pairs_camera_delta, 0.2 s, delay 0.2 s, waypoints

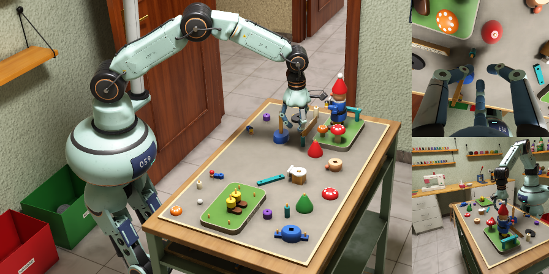R 320 -43 1984, 9 85 52, -68 43 -59, 29, tips 0 -22 147, 19 11 147, -20 11 147. Base. Camera 1126, -9 -85 -52

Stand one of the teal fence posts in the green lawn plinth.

position x=+24 y=+5 z=+22 rotation rx=-0.2 ry=+0.7 rz=+0.3 grip=+1 thumb thumb_x=+0 thumb_y=-1 thumb_z=+0 index index_x=+0 index_y=+0 index_z=+0 middle middle_x=+0 middle_y=+0 middle_z=+0 | base forward=-1 left=+0 turn_left=+0.0
